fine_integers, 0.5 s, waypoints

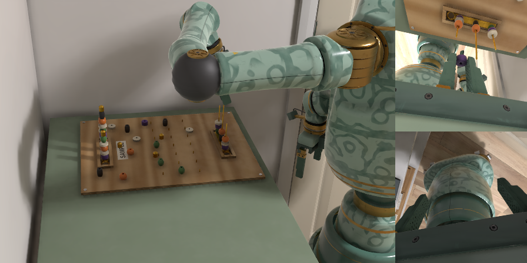R 228 -60 715, 0 0 -100, 0 -100 0, 110. L 372 207 997, -24 -25 -94, 73 -68 0, 17. Base. Camera -252 1215 1583, 49 -71 -50, -81 -59 3
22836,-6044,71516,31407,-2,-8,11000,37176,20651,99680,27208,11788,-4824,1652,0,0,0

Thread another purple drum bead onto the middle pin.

22833,-6048,71517,31416,-2,-11,11000,38970,18694,99844,27182,11794,-4784,0,-3,2,-3
